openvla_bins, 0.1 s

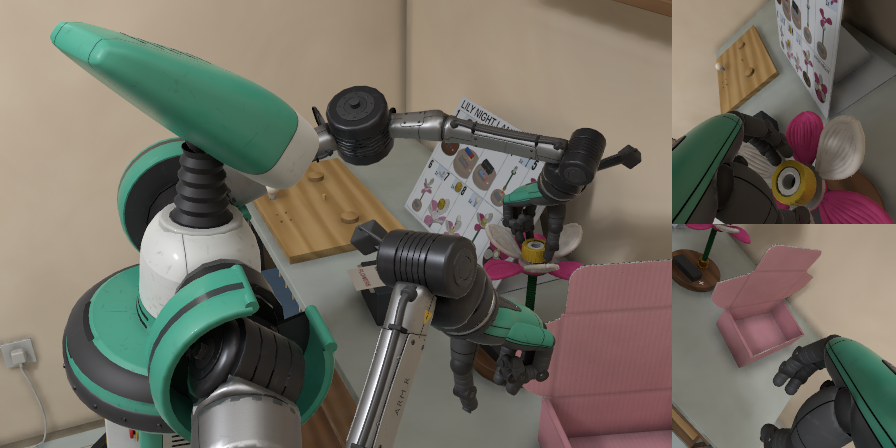R 155 166 762, 3 88 47, 81 -30 50, 37, tips 15 21 124, 24 73 126, 6 73 126, -10 40 66, -21 39 60. L 326 31 1221, 4 88 47, 35 43 -83, 49, tips 15 -15 125, 24 -79 125, 6 -79 126, -10 -41 66, -22 -39 60. Base. Camera 1649, -4 -88 -47

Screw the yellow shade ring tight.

128 128 128 128 128 128 99 128 128 128 128 128 128 128 128 128 128 128 128 128 128 128 128 128 128 128 127 126 130 128 128 128 128 128 128 128 128 128 128 128 128 128 128 128 128 128 128
